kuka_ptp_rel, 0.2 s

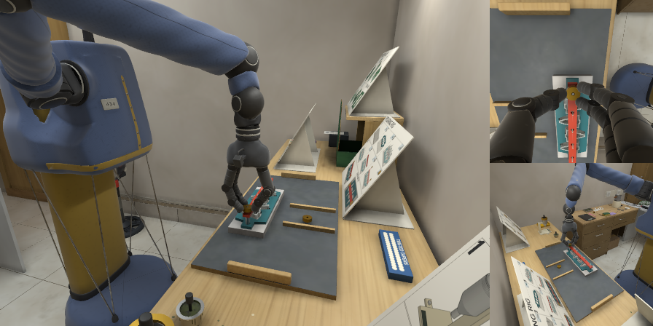R joints 117 39 -124 102 -70 17 -27, 784 -274 99, 0 0 -100, -100 5 0, 16, tips 0 -19 177, 15 19 178, -15 19 178. Torso joints 599. Base. Camera 994 -902 428, -31 90 -31, 95 32 -2

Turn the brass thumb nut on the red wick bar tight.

PTP_REL {A1 -1.31, A2 0.74, A3 2.11, A4 -0.10, A5 -1.60, A6 -0.83, A7 21.39}
GRIP(1.5)
